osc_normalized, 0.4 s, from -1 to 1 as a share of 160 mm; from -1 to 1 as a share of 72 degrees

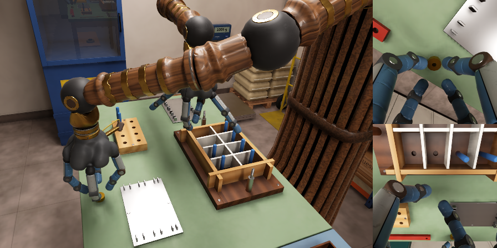R 529 38 1010, 0 0 -100, 71 71 0, 24, tips 0 -22 179, 146 0 157, 0 22 179, -146 0 158. L 843 126 906, -1 0 -100, -99 13 1, 41, tips 0 30 179, 31 0 179, 0 -31 179, -31 0 179. Base. Camera 829 722 1475, -32 -78 -53, -94 35 5

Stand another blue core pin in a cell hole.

[0.395, -0.433, 0.006, 0.000, 0.000, 0.000, 0.76, 0.000, 0.000, 0.000, 0.000, 0.000, 0.000, 0.000, 0.000, 0.000, 0.000, 0.000, 0.000, 0.000, 0.000, 0.000, 0.000, 0.000, 0.000, 0.58, 0.000, 0.000, 0.000, 0.000, 0.000, 0.000, 0.000, 0.000, 0.000, 0.000, 0.000, 0.000, 0.000, 0.000, 0.000]
